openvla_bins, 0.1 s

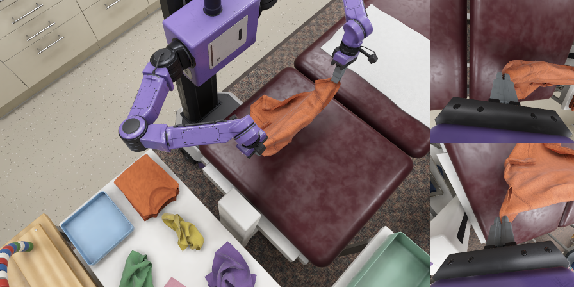R 151 25 1127, 32 31 89, 67 -74 2, 5. L 466 -250 1234, -6 64 76, -74 48 -46, 4. Base. Camera 2024, -4 -40 -92

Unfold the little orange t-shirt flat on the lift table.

129 124 111 119 135 125 16 130 123 111 119 136 126 15 128 128 128
